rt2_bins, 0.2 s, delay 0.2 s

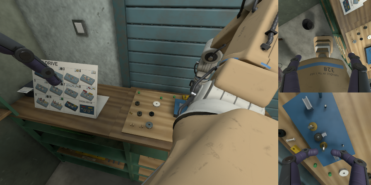R 95 -618 79, 1 -1 -100, 19 98 0, 30, tips 0 -24 130, 0 23 131. L 280 -46 437, 0 0 -100, 0 -100 0, 126, tips 0 75 146, 0 -74 147. Base. Head -54 40. Camera 67 -74 543, 44 -62 -65, -81 -58 0

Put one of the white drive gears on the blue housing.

0 128 128 129 128 128 128 195 128 128 128 128 128 128 128 128 128 128 128 128 0 128 128 128 128 128 128 128 128 128 128 128
